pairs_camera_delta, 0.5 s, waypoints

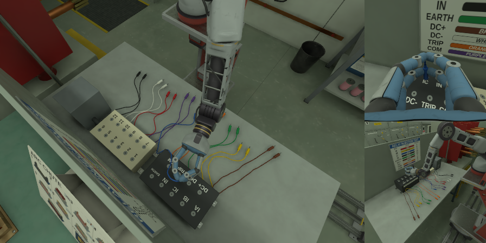R -5 177 593, -44 87 -23, -90 -42 12, 0, tips 18 -2 146, 18 7 146, -18 11 144, -18 -10 144. Base. Camera 830, 1 -45 -89

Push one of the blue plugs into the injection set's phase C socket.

position x=-22 y=+42 z=+11 rotation rx=-12.0 ry=+3.1 rz=+12.3 thumb thumb_x=+0 thumb_y=+33 thumb_z=-25 index index_x=+0 index_y=-46 index_z=-38 middle middle_x=+0 middle_y=-41 middle_z=-31 ring ring_x=+0 ring_y=+41 ring_z=-31
